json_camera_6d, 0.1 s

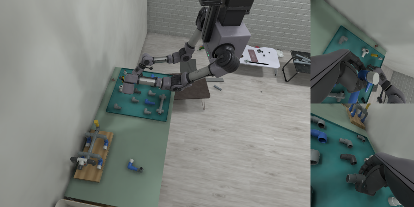R -151 -197 1816, -3 57 82, -76 52 -40, 28, tips 15 24 124, 22 65 125, 5 69 126, -11 40 63, -27 38 57. L -181 -164 1535, 32 -59 74, 55 -53 -65, 26, tips 9 -27 123, 22 -66 126, 5 -71 127, -12 -43 55, -28 -41 51. Base. Camera 1428, 3 -57 -82
{"right": {"position": [-0.151, -0.197, 1.816], "rotation": [0.655, 0.631, -0.417, -0.755, 0.523, -0.395], "gripper": 0.028, "thumb": [0.015, 0.024, 0.124], "index": [0.022, 0.065, 0.125], "middle": [0.005, 0.069, 0.126], "ring": [-0.011, 0.040, 0.063], "little": [-0.027, 0.038, 0.057]}, "left": {"position": [-0.181, -0.164, 1.535], "rotation": [-0.772, -0.617, -0.154, 0.550, -0.525, -0.649], "gripper": 0.026, "thumb": [0.009, -0.027, 0.123], "index": [0.022, -0.066, 0.126], "middle": [0.005, -0.071, 0.127], "ring": [-0.012, -0.043, 0.055], "little": [-0.028, -0.041, 0.051]}, "base": [0.000, 0.000, 0.000]}

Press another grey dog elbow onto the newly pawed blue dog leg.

{"right": {"position": [-0.147, -0.206, 1.784], "rotation": [0.692, 0.591, -0.414, -0.721, 0.540, -0.433], "gripper": 0.012, "thumb": [0.016, 0.036, 0.121], "index": [0.022, 0.060, 0.123], "middle": [0.005, 0.060, 0.123], "ring": [-0.011, 0.040, 0.061], "little": [-0.027, 0.038, 0.055]}, "left": {"position": [-0.183, -0.184, 1.533], "rotation": [-0.783, -0.567, -0.257, 0.550, -0.438, -0.711], "gripper": 0.011, "thumb": [0.012, -0.046, 0.117], "index": [0.022, -0.058, 0.123], "middle": [0.005, -0.059, 0.124], "ring": [-0.012, -0.043, 0.055], "little": [-0.028, -0.040, 0.051]}, "base": [0.000, 0.000, 0.000]}
